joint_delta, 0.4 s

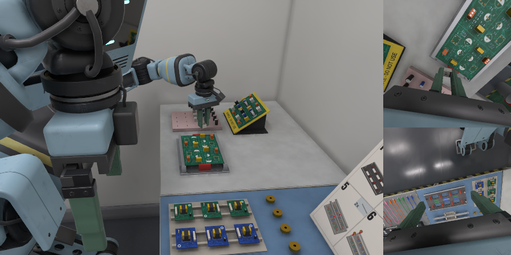R joints 48 128 29 102 141 -114 30, 317 -385 347, 0 0 -100, 0 100 0, 110. L joints 138 56 -89 100 -82 99 -23, 534 321 79, 1 0 -100, -93 -38 -1, 18. Torso joints 255. Base. Camera 392 -643 570, 9 88 -47, 100 -10 1

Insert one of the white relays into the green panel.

L477420530488498504170491 B500500500
